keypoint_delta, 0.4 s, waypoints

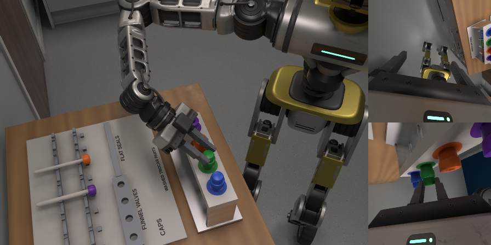R 51 738 487, 76 53 -38, 45 0 90, 26. L 414 528 418, 0 100 0, -93 0 37, 110. Base. Camera 910, 0 79 62, 100 0 0

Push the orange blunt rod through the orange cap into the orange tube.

R500501500495501490504501509 L500500500 B500500500
